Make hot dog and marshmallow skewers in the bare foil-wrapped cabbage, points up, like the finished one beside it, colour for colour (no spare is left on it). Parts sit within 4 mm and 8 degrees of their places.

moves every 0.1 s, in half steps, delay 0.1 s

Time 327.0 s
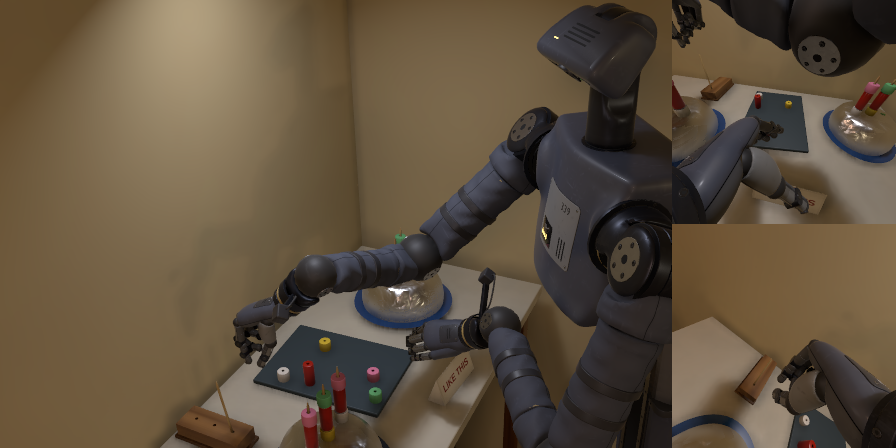C529 R449720532485599494407488536002t514532624i516556625m506541600r490540566l479539560e531703583 L540745570507575566599500489096t515512623i521394624m504394625r487393622l472396602e572720456

R481508507m499501506
R462514517m500502506
R444520522m500502506
R437524526m500502506
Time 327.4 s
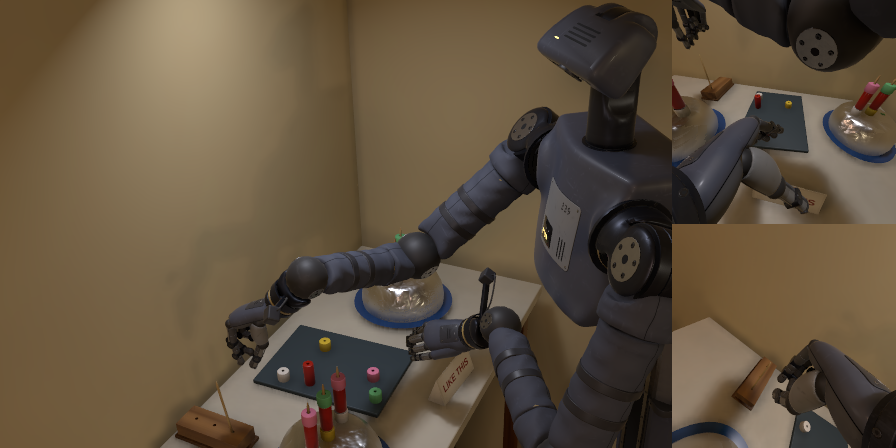C529 R442723535485599494407488536003t514531624i516556626m505543608r490540566l479539560e529701583 L540745570507575566599500489096t515512623i521394624m504394625r487393622l472396602e572720456

R444522522m499502505
R460514516m500502505
R479506507m500503505
Rm500503505
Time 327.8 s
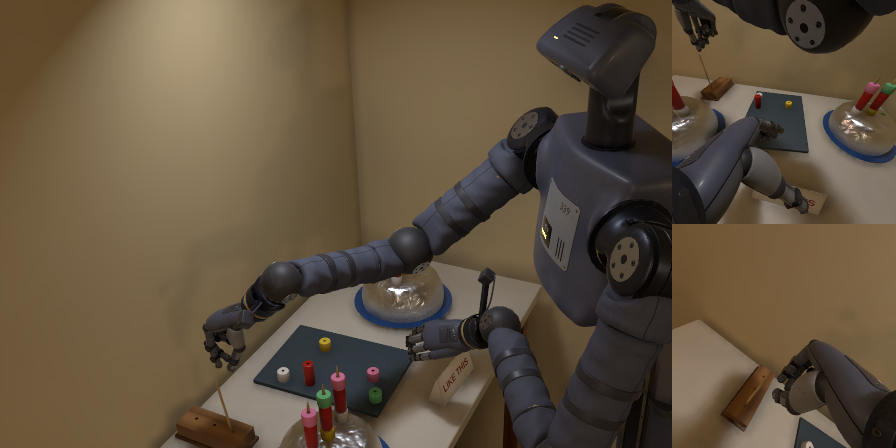C529 R433727538486599494407489536004t514531625i516556626m505546615r490540566l479539560e526697582 L540745570507575566599500489096t515512623i521394624m504394625r487393622l472396602e572720456

R500500500m500503505
Rm500503505
Rm499504505
Rm499504504
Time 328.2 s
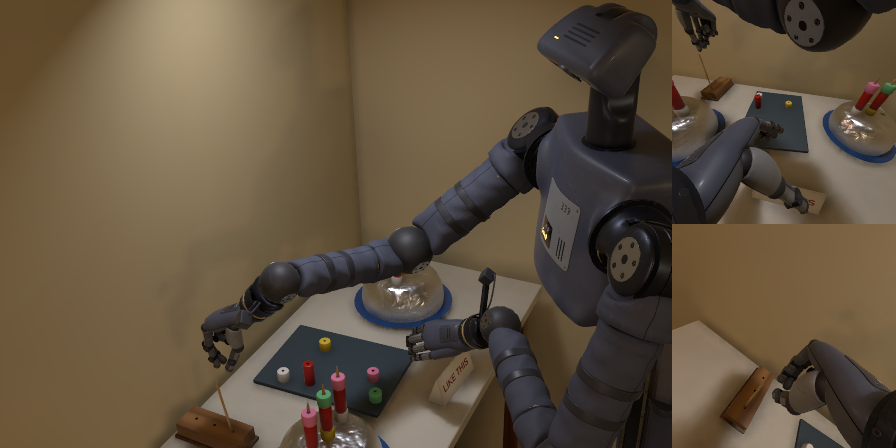C529 R433727538485599494407488536006t514531625i516556625m505550621r490540566l479539560e526697582 L540745570507575566599500489096t515512623i521394624m504394625r487393622l472396602e572720456

hold
Rm500501501
R500500500
R492502490
R483506479
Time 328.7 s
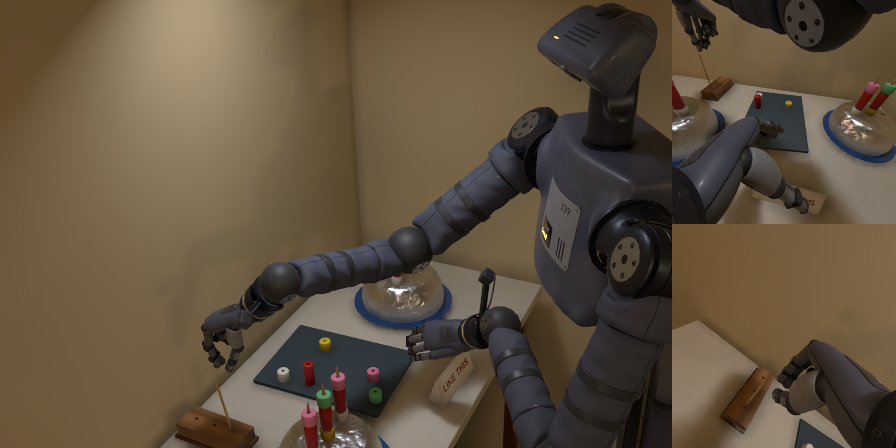C529 R433727538485599494407488536007t514531624i516556625m504552623r490540566l479539560e526697581 L540745570507575566599500489096t515512623i521394624m504394625r487393622l472396602e572720456

R482506476
R484506481
R492506492
R497506497
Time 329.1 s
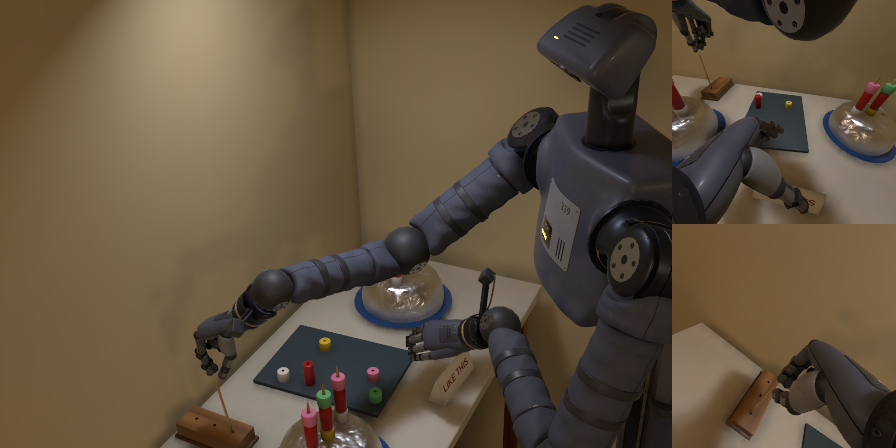C529 R429728533485599494407488536007t514531624i516556625m504552623r490540566l479539560e524694576 L540745570507575566599500489096t515512623i521394624m504394625r487393622l472396602e572720456

R500512500
R502520501
R502528501
R504532501
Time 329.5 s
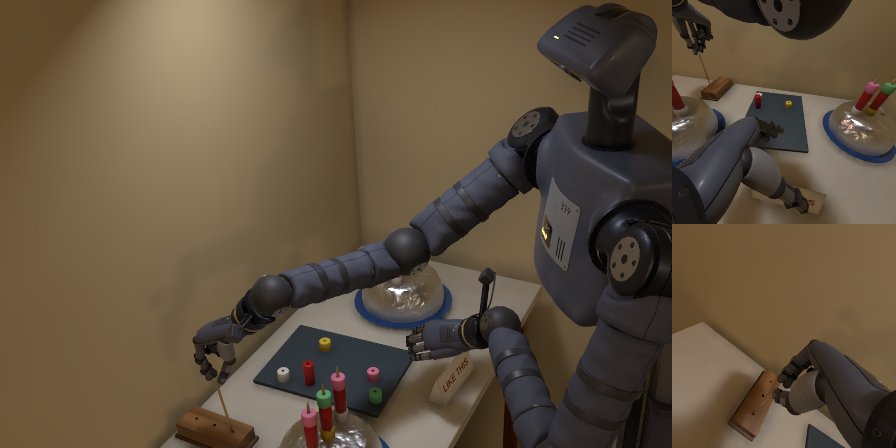C529 R429732533485599494407488536007t514531624i516556625m504552623r490540566l479539560e525695576 L540745570507575566599500489096t515512623i521394624m504394625r487393622l472396602e572720456

R508534500
R511534499
R509526498
R504518499
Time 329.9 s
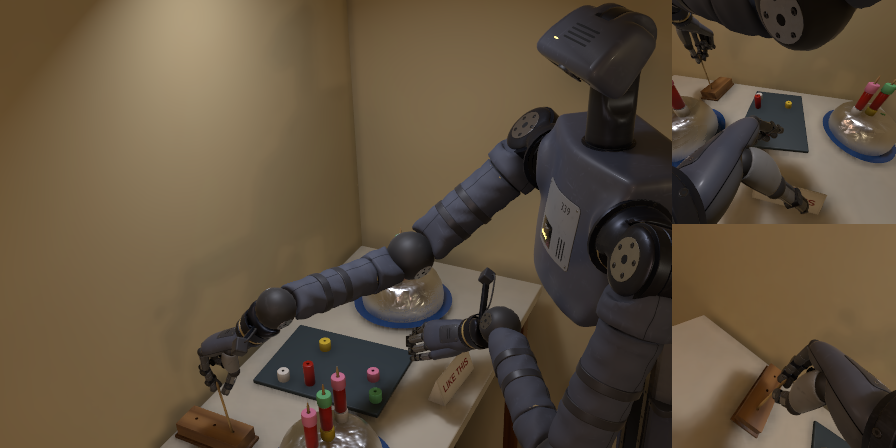C529 R431739533485599494407488536007t514531624i516556625m504552623r490540566l479539560e527698576 L540745570507575566599500489096t515512623i521394624m504394625r487393622l472396602e572720456

R502510501
R500504500
hold
hold
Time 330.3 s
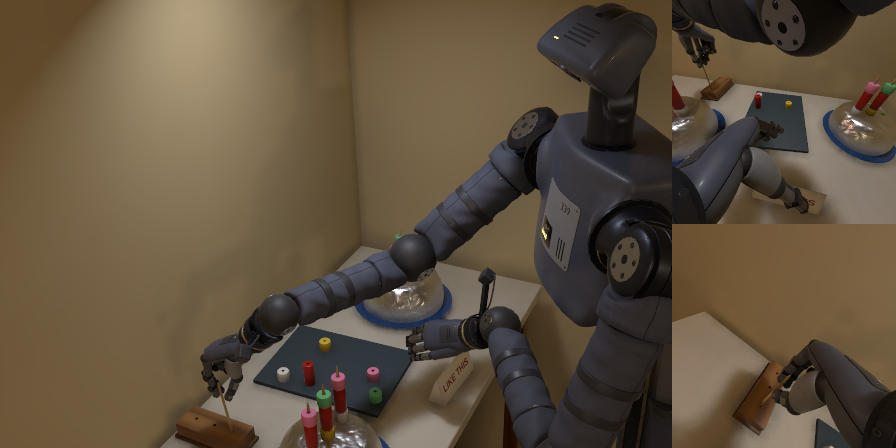C529 R431741533485599494407488536007t514531624i516556625m504552623r490540566l479539560e527698576 L540745570507575566599500489096t515512623i521394624m504394625r487393622l472396602e572720456

Rt500503501
Rt500504500
Rt500505500
Rt501508499
hold
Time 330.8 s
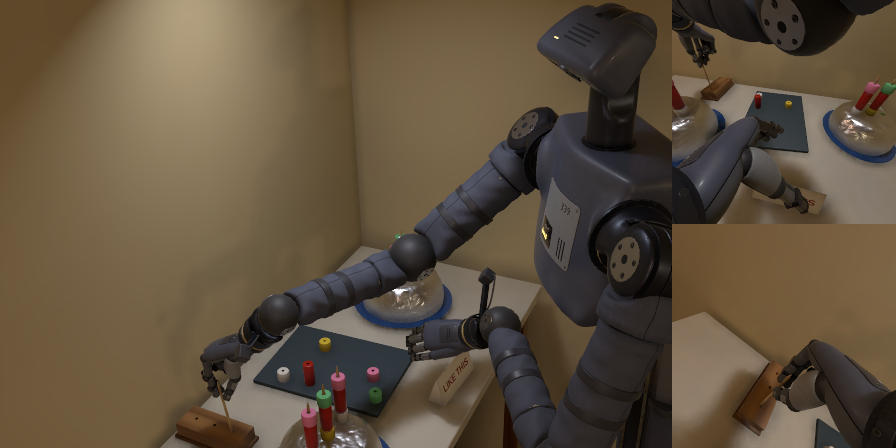C529 R431741533485599494407488536003t514536625i516556625m504552623r490540566l479539560e527698576 L540745570507575566599500489096t515512623i521394624m504394625r487393622l472396602e572720456

hold
Rt501504499
Rt500504498
hold
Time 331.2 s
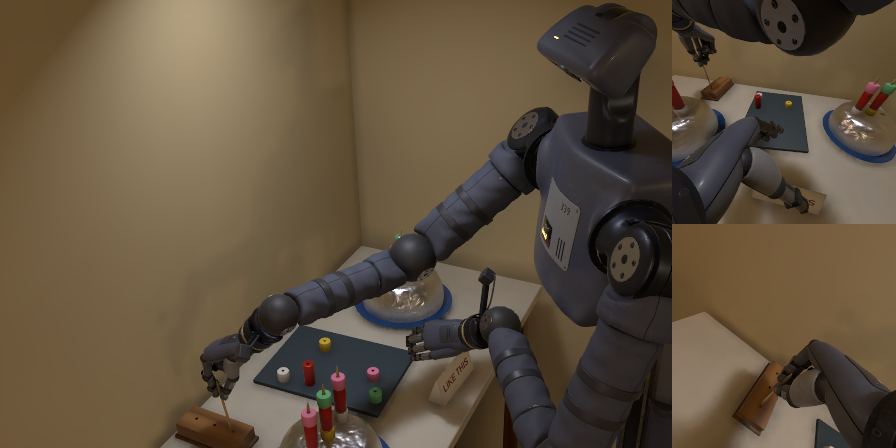C529 R431741533485599494407488536000t515540624i516557626m504553624r490540566l479539560e527698576 L540745570507575566599500489096t515512623i521394624m504394625r487393622l472396602e572720456

hold
Rt500503499m501499500
Rm501498500
R502500501
R512496503
R520492503e507510521
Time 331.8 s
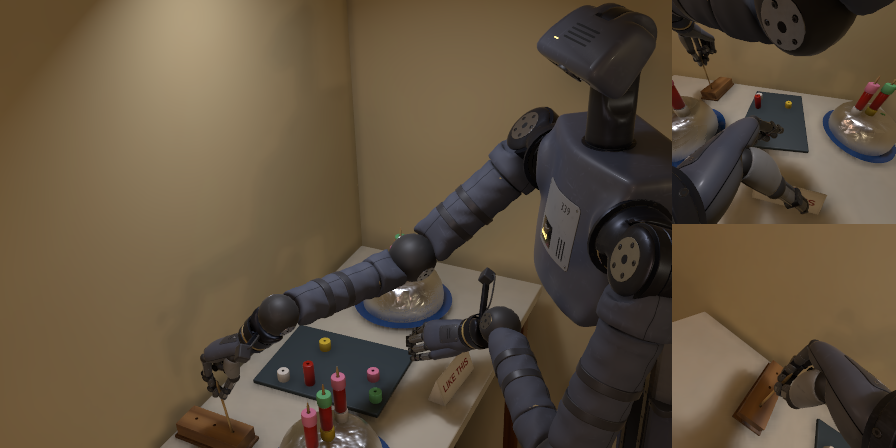C529 R431741533485599494407488536000t516541624i516556626m505553624r490540566l479539560e527699576 L540745570507575566599500489096t515512623i521394624m504394625r487393622l472396602e572720456

R516476502
R506460502
R499450502
R501450502
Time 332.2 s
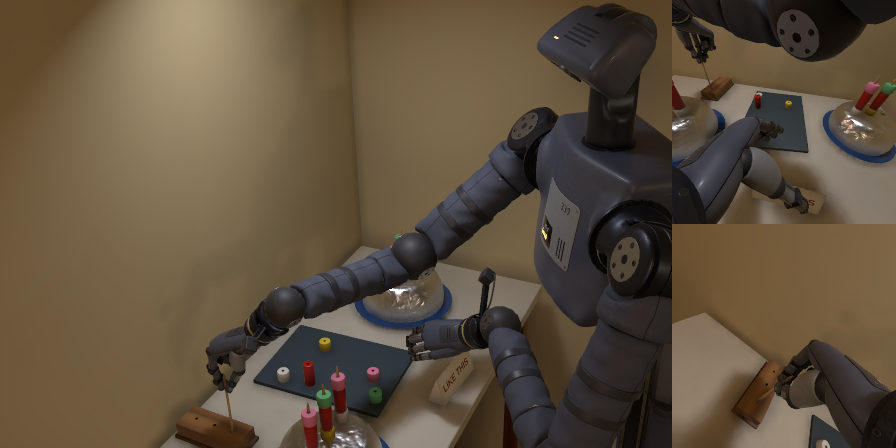C529 R434734534485599494407488536000t516541624i516556626m505553624r490540566l479539560e527699579 L540745570507575566599500489096t515512623i521394624m504394625r487393622l472396602e572720456

R507452512
R515454527500498500500
R529462552500496500500
R543468576500494500500
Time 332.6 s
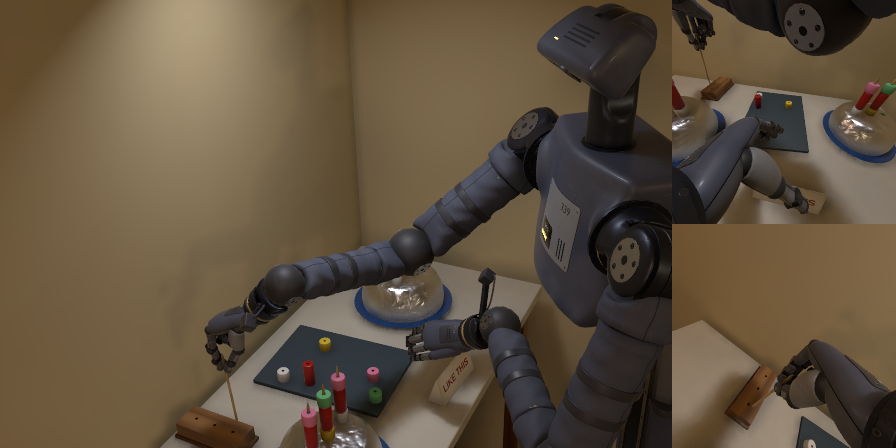C529 R436724538485599494407488535000t516541624i516556626m505553624r490540566l479539560e528700585 L540745570507575566599500489096t515512623i521394624m504394625r487393622l472396602e572720456

R552472591500492500500
R552472595500492500500e538514596
R553474593501494498500e540506594
R553474593501494498500e543502591
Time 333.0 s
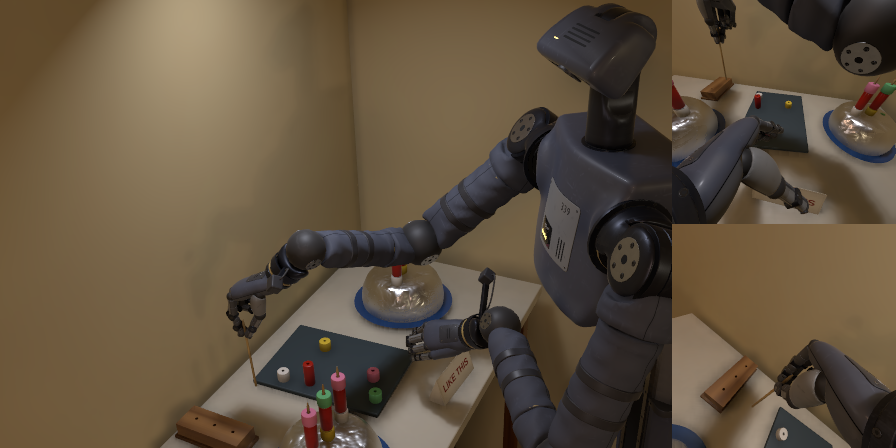C529 R447718557485599493405487530000t516541624i516556626m505553624r490540566l479539560e536703605 L540745570507575566599500489096t515512623i521394624m504394625r487393622l472396602e572720456

R553474593501494498500e548498590
R555474594500492500500
R555472594498492499500
R553472593501494498500
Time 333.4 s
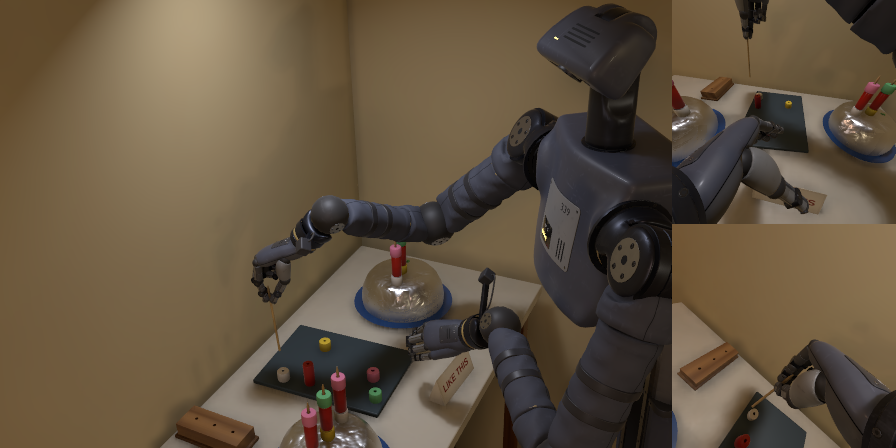C529 R458713577485599492404487525000t516541624i516556626m505553624r490540566l479539560e547702625 L540745570507575566599500489096t515512623i521394624m504394625r487393622l472396602e572720456

R552472595501494498500
R552474595501494498500
R553474593500492500500
R553474593500492500500
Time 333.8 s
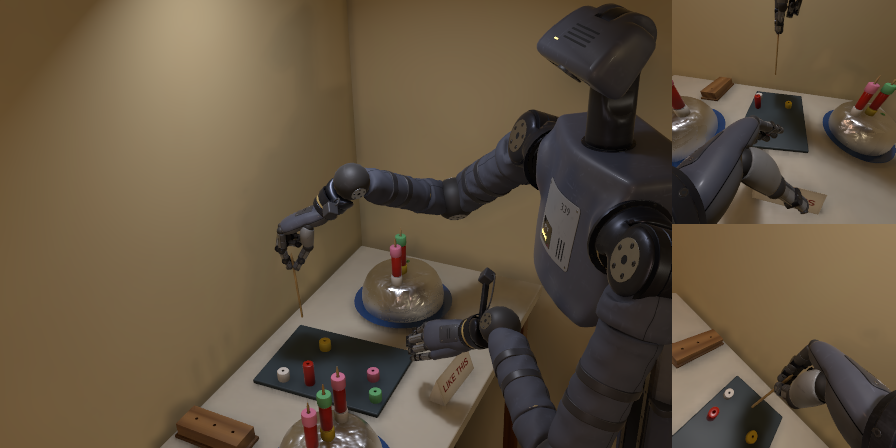C529 R469707598486599492403488521000t516541624i516556626m505553624r490540566l479539560e562695642 L540745570507575566599500489096t515512623i521394624m504394625r487393622l472396602e572720456

R553472593500494500500
R553472593501494498500
R554474592501494498500
R555474592500494500500
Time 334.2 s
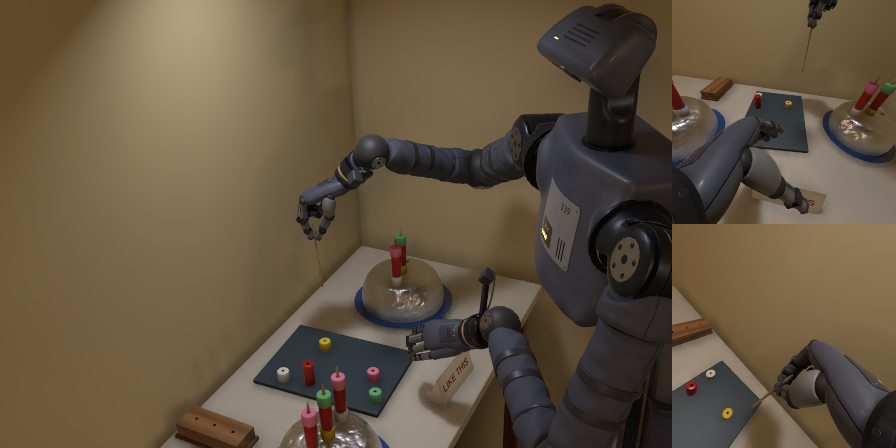C529 R480701618486599491402488515000t516541624i516556626m505553624r490540566l479539560e580685654 L540745570507575566599500489096t515512623i521394624m504394625r487393622l472396602e572720456

R560480591500492500500
R564486590500492500500
R569496588501490498500
R573504582501488498500
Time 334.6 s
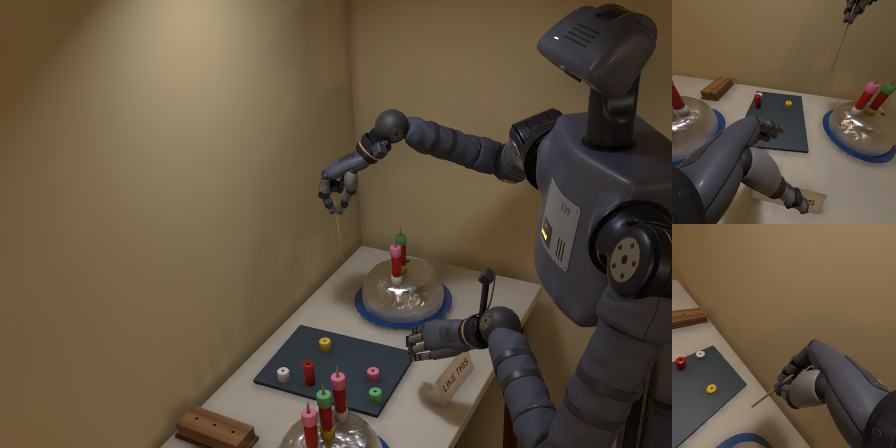C529 R493697637486599490401487509000t516541624i516556626m505553624r490540566l479539560e596689652 L540745570507575566599500489096t515512623i521394624m504394625r487393622l472396602e572720456

R579518576501484498500
R583528567500480500500
R588540557500480500500
R588546549501480498500
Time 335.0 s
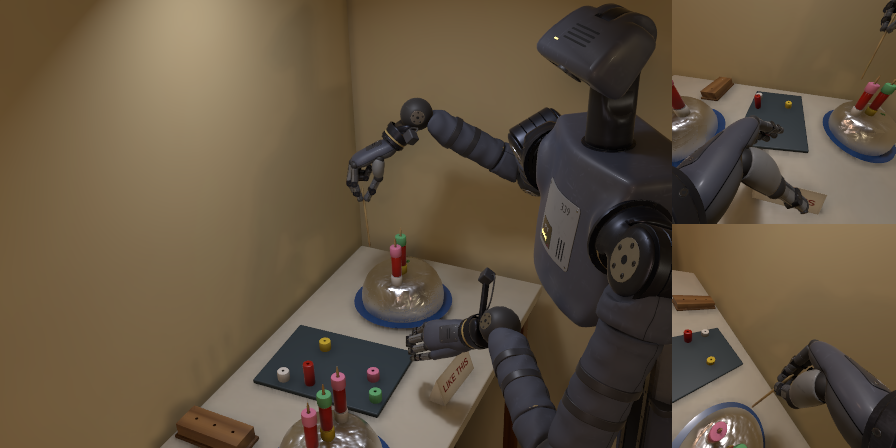C529 R510701653488599488401487497000t516541624i516556626m505553624r490540566l479539560e609695645 L540745570507575566599500489096t515512623i521394624m504394625r487393622l472396602e572720456

R587550545501478498500
R581550539502480501500
R557548528500486500500
R531544515501492498500
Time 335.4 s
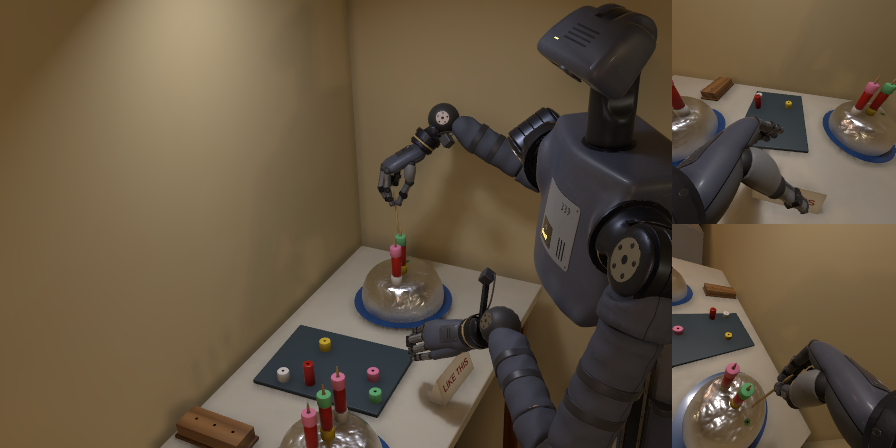C529 R528712662489599487402487483000t516541624i516556626m505553624r490540566l479539560e619698638 L540745570507575566599500489096t515512623i521394624m504394625r487393622l472396602e572720456

R511528505
hold
hold
hold
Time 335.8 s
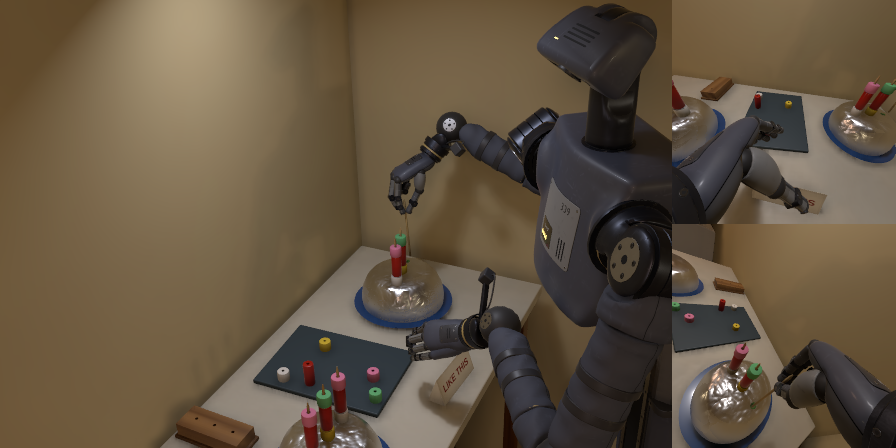C529 R530717663491599487403488480000t516541624i516556626m505553624r490540566l479539560e620699637 L540745570507575566599500489096t515512623i521394624m504394625r487393622l472396602e572720456

hold
R502502501503500505500
R502504501504500509500
R501504498504500509500
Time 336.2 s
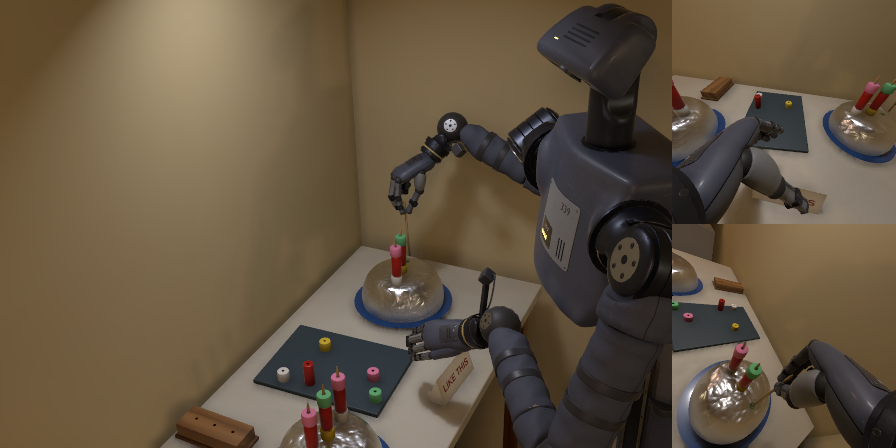C529 R530717663487599488403485480000t516541624i516556626m505553624r490540566l479539560e620700635 L540745570507575566599500489096t515512623i521394624m504394625r487393622l472396602e572720456

R501504498504500507500
R500504500503500505500
R500504500
R500506500
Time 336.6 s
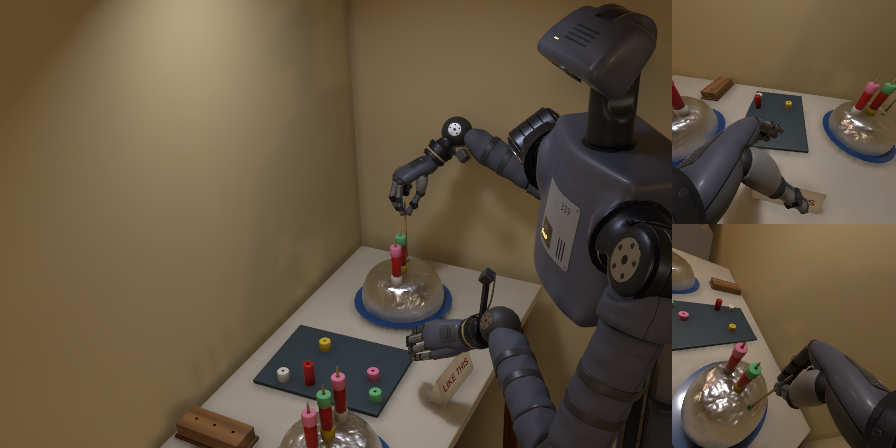C529 R530718663484598490404482480000t516541624i516556626m505553624r490540566l479539560e621702633 L540745570507575566599500489096t515512623i521394624m504394625r487393622l472396602e572720456

R500508500
R500506500
hold
hold
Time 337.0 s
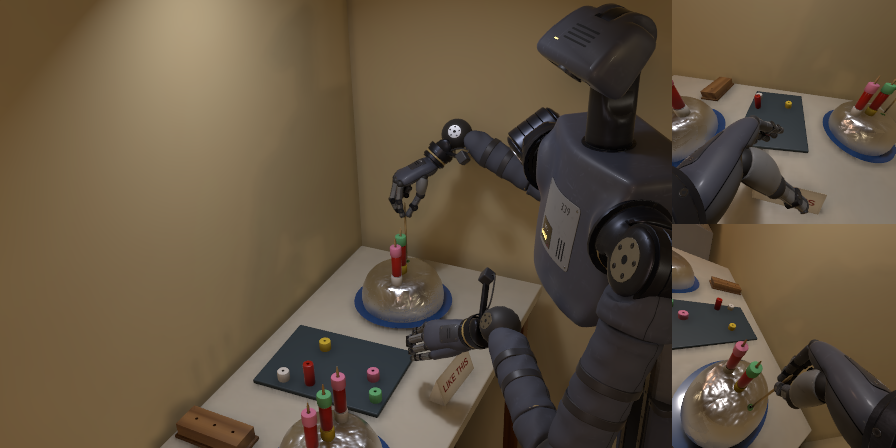C529 R530719663484598490404482480000t516541624i516556626m505553624r490540566l479539560e621702633 L540745570507575566599500489096t515512623i521394624m504394625r487393622l472396602e572720456

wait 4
R501504498
R499508498
R499508498
R500508500
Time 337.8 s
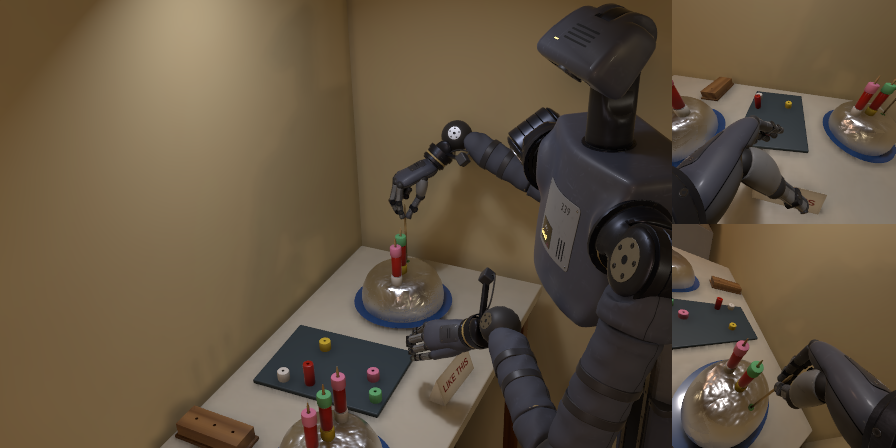C529 R530720663484598490404482480000t516541624i516556626m505553624r490540566l479539560e621702632 L540745570507575566599500489096t515512623i521394624m504394625r487393622l472396602e572720456

R502510501
R500510500
hold
R500502500
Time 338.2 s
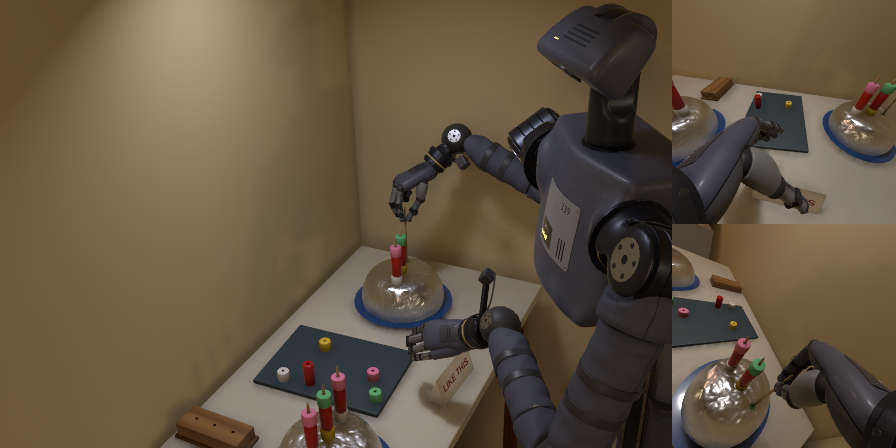C529 R530722663484598490404482480000t516541624i516556626m505553624r490540566l479539560e621703632 L540745570507575566599500489096t515512623i521394624m504394625r487393622l472396602e572720456

hold
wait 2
R502510501
R502522501
R502530501
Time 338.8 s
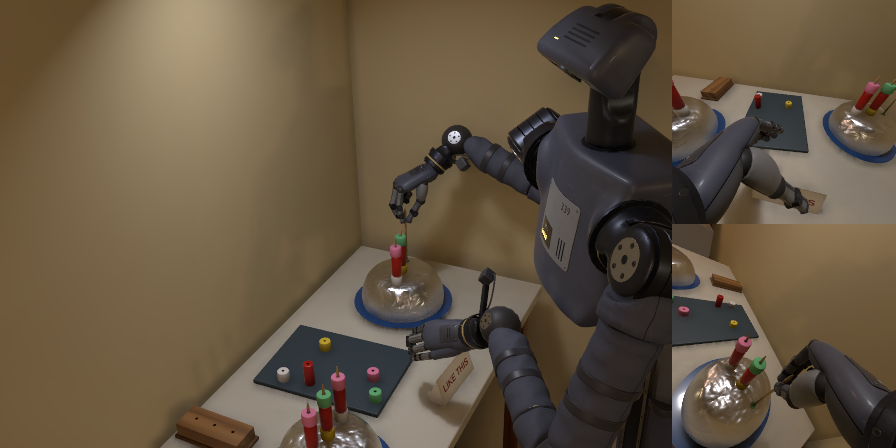C529 R530725663484598490404482480000t516541624i516556626m505553624r490540566l479539560e621703631 L540745570507575566599500489096t515512623i521394624m504394625r487393622l472396602e572720456

R500528500
R501518498
hold
R500500500
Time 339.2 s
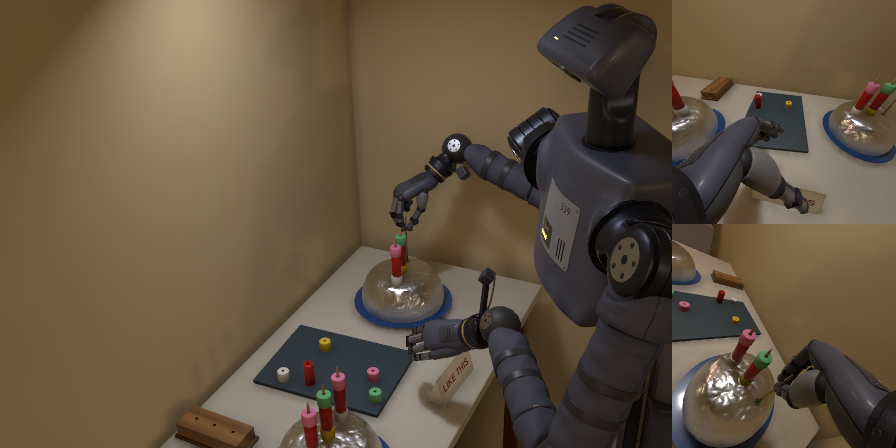C529 R531729663484598490404482480000t516541624i516556626m505553624r490540566l479539560e621704629 L540745570507575566599500489096t515512623i521394624m504394625r487393622l472396602e572720456

hold
Rt499500500m500500499
R500502500t499500500m500500499
R500504500t500499500i500501500m500500501
R500500500t500498500i500502500m500500501
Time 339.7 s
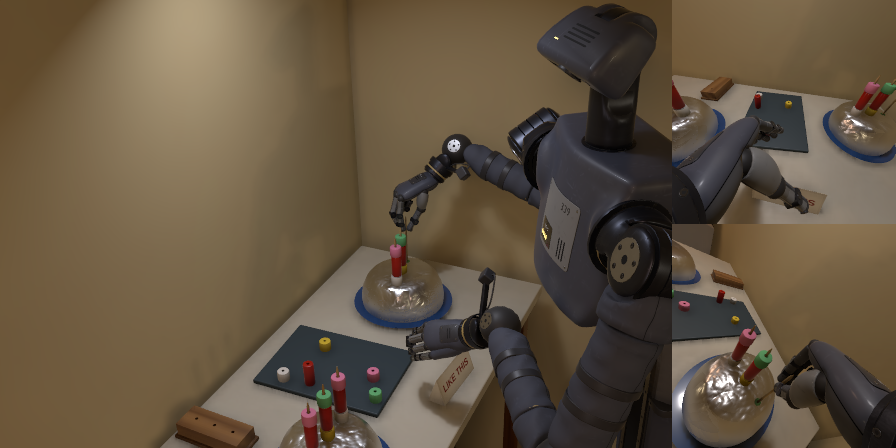C529 R530729663484598490404482480000t516540624i516556626m504553624r490540566l479539560e621705629 L540745570507575566599500489096t515512623i521394624m504394625r487393622l472396602e572720456

R500494500t500497500i499504500
R500486500t500496500i499505500
R500478500t500487500i499512500m501486477
R501460498t500481500i499519500m501484466
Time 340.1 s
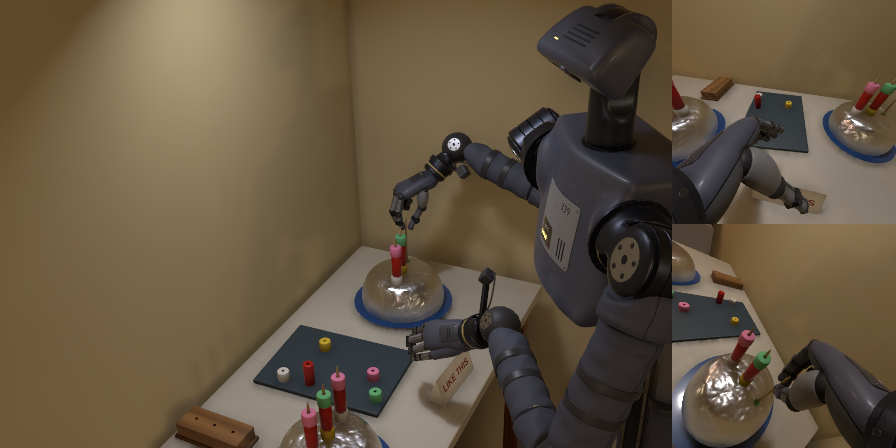C529 R530726663484598490404482480005t516534624i516560625m505549620r490540566l479539560e621704630 L540745570507575566599500489096t515512623i521394624m504394625r487393622l472396602e572720456

R499444496m501491463
R484438483498500499500t499490500m501501478
R466446464496500499500i500502500m501503485
R445470443493502496500m500501494
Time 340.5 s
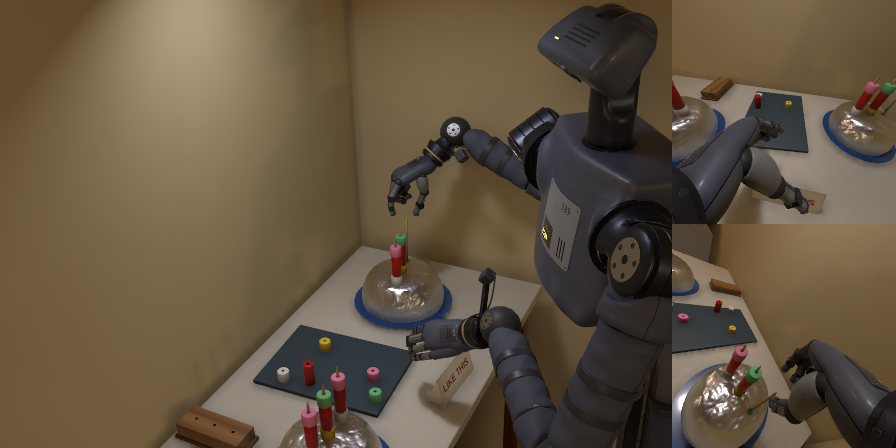C529 R527715660484598489404482480026t515518624i515576625m506541580r490540566l479539560e620701635 L540745570507575566599500489096t515512623i521394624m504394625r487393622l472396602e572720456

R432492429491504493500m500501496
R426504423491504493500m500502497
R426510423491504495500m500502497
R428516424491504495500
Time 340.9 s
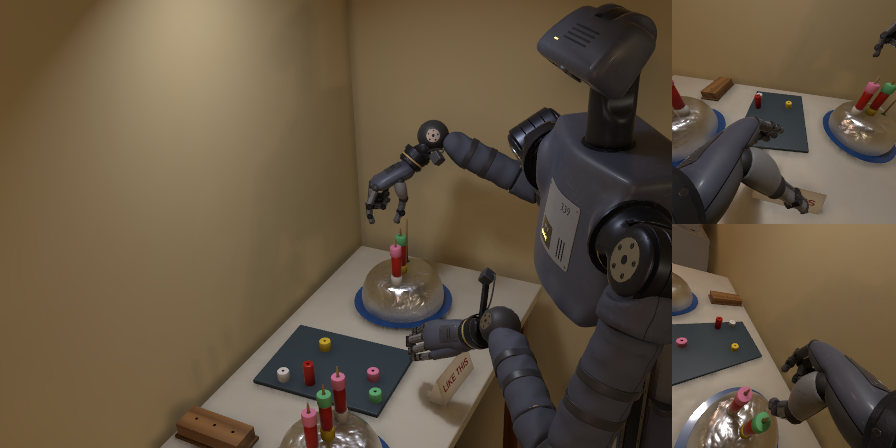C529 R512715644489598483402486484027t515517624i515576625m506543575r490540566l479539560e611702638 L540745570507575566599500489096t515512623i521394624m504394625r487393622l472396602e572720456

R430520425491504495500
R430528425491502495500
R431534427491504495500
R432538429491504495500e439522487
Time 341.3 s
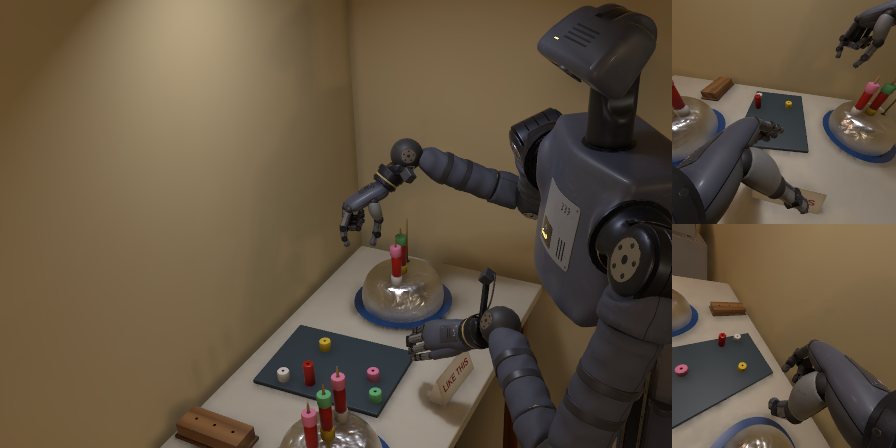C529 R498720627492597477401489487027t515517624i515576625m506544575r490540566l479539560e599704639 L540745570507575566599500489096t515512623i521394624m504394625r487393622l472396602e572720456

R432542429491504495500e436526478
R432546429491504495500e437526472
R434548430493504496500e438526468
R436548432493504496500e438526462
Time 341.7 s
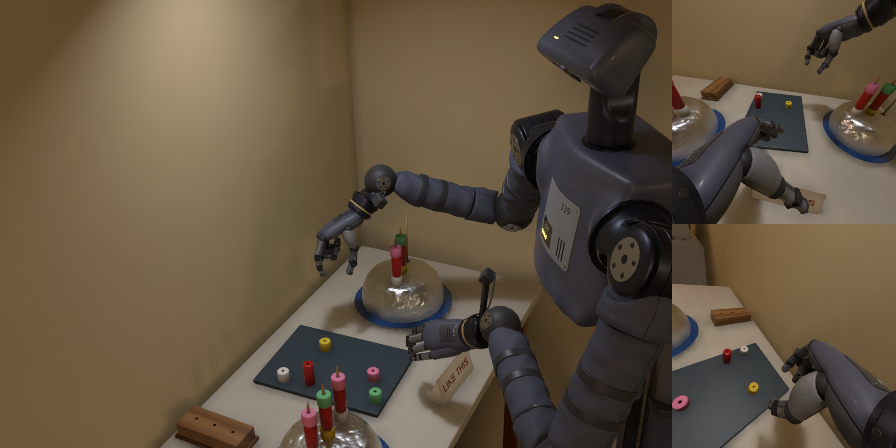C529 R483730612496596471401493490027t515517624i515576625m506544575r490540566l479539560e585709634 L540745570507575566599500489096t515512623i521394624m504394625r487393622l472396602e572720456

R436550432491504495500e438526454
R436550432491502495500e437524449
R436550431493502496500
R436548431493504496500
